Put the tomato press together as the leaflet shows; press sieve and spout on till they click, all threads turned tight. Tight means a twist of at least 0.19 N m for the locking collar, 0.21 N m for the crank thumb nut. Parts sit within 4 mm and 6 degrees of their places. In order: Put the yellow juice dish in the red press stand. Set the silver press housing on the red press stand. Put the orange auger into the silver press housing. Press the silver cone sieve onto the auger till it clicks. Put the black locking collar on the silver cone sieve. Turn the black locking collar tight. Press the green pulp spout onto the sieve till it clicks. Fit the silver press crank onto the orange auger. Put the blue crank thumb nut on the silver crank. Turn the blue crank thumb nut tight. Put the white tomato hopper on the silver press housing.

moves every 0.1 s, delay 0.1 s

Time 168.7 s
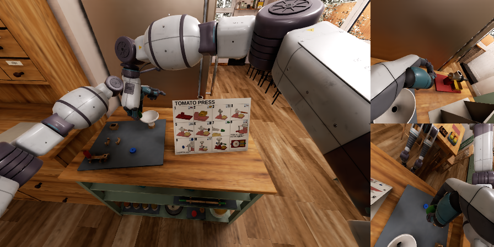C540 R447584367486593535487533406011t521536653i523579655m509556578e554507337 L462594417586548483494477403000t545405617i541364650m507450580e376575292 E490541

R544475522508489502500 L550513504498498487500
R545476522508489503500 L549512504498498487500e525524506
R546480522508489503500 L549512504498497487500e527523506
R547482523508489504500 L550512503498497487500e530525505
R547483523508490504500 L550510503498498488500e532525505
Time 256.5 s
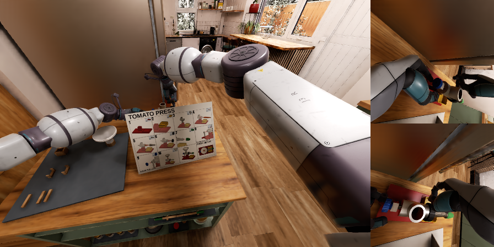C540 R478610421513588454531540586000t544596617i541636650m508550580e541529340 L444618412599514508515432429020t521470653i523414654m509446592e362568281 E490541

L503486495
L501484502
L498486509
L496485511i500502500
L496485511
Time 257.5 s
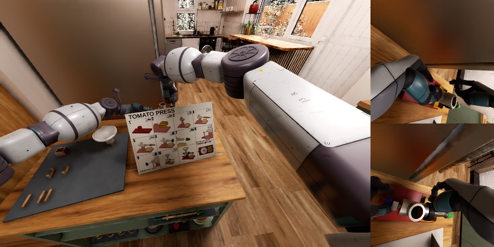C540 R478610421513588454531540586000t544596617i541636650m508550580e541529340 L443615419599514507515432429022t523473653i523415654m509446592e366569286 E490541

L498515488t497494499
L504498485t497493499
L509480483
L505475493t500500501
L500483504t501501500
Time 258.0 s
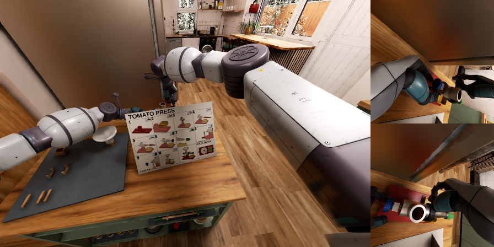C540 R478610421513588454531541586000t544596617i541636650m508550580e541528340 L445615412599514508515432429019t520469653i523414654m509446592e361568280 E490541

L497485510t501501500e503491507
L496486512i501505500e504491507
L497502515i501508499
L498520516i501507499
L499526506i500502500
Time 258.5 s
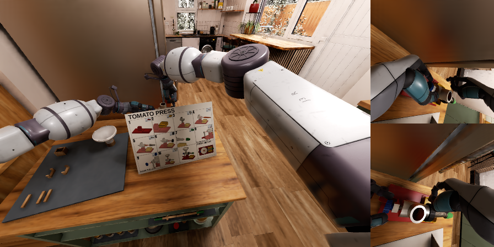C540 R478610421513588454531540586000t544596617i541636650m508550580e541528340 L443609417599514508515432429020t521470653i523413655m509446592e363565284 E490541

L498519495i500499500
L498517489
L499516488t497495499
L504499485t496493499
L509480483t498493499e484481489
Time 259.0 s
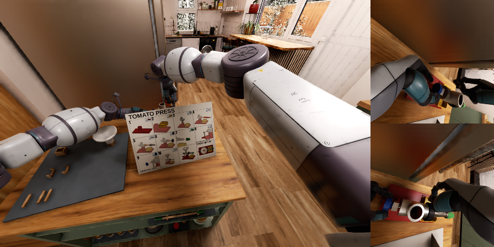C540 R478610421513588454531540586000t544596617i541636650m508550580e541529341 L443619416599514508515432429024t522475654i523414654m509446592e365571284 E490541

L505476492t500499500
L500482504
L497485510i500502500
L496486512i501505500
L496503515i501508499
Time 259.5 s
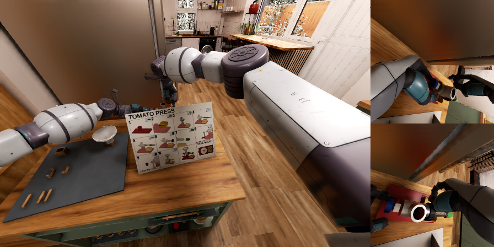C540 R478610421513588454531540586000t544596617i541636650m508550580e541529340 L444611414599514508515431429023t521470653i521407655m509446592e361565282 E490541

L499521516i501507499
L500525506t500501500i500502500
L498518495i500499500
L497517489e493504492
L498517489t498494499
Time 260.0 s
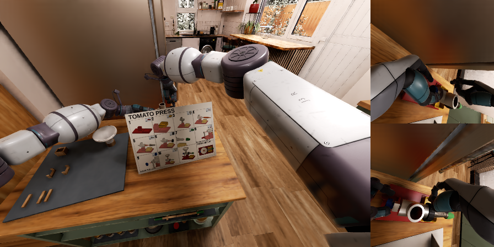C540 R478610421513588454531540586000t544596617i541636650m508550580e541529340 L443616418599514507515432429025t523475654i523414655m509446592e366570285 E490541

L502506488t498493499
L507494487t499493499
L506491491t500499500
hold
L500500499
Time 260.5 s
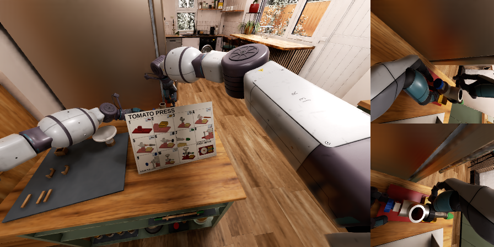C540 R478610421513588454531541586000t544596617i541636650m508550580e541528340 L445618413599514508515432429019t521469653i523414654m509446592e362569281 E490541

Lt500501500
hold
hold
hold
R492497499499502503500 L500498503493501498500
